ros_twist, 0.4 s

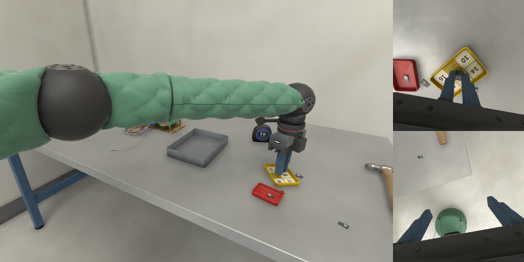R 794 -312 245, 0 0 -100, 0 -100 0, 110. L 1048 -15 27, 0 0 -100, 95 -30 0, 15. Camera 460 -94 381, 77 50 -40, 55 -84 1

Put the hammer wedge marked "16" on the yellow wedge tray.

right_twist: {linear: {x: 0.000, y: 0.000, z: 0.000}, angular: {x: 0.00, y: 0.00, z: 0.00}}
right_gripper: {position: 0.110}
left_twist: {linear: {x: 0.000, y: -0.003, z: -0.021}, angular: {x: 0.00, y: 0.00, z: 0.00}}
left_gripper: {position: 0.000}
